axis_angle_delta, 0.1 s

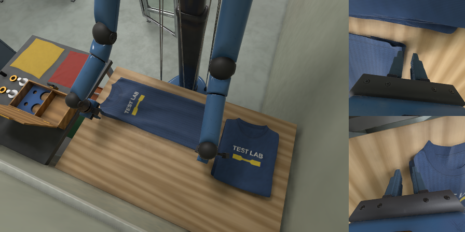R 544 -310 838, -12 0 -99, -99 1 12, 26. L 542 308 838, -12 0 -99, 99 -1 -12, 22. Base. Camera 731 264 1759, -33 -17 -93, -37 93 -4

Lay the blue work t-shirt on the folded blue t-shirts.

right position: 0.7 0.0 1.6; rotation: -0.08 -1.00 0.00 2.5; gripper: 3.4
left position: 0.5 0.0 1.5; rotation: -0.08 -1.00 0.00 2.5; gripper: 3.4
base: 0.0 0.0 0.0
